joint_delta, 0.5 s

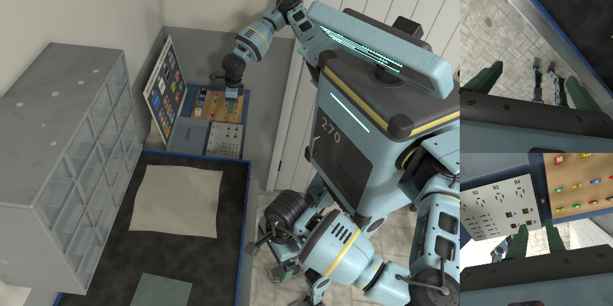R joints 66 107 -90 125 80 -61 50, 200 -516 117, 0 0 -100, -50 -87 0, 31. L joints 94 46 -84 110 90 -94 64, 415 207 251, 0 0 -100, 0 -100 0, 110. Torso joints 519. Base. Camera 727 544 1098, -31 -61 -73, -91 41 5

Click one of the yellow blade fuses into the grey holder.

R506554453476518544416500 L500499500499500500499500 B500500500
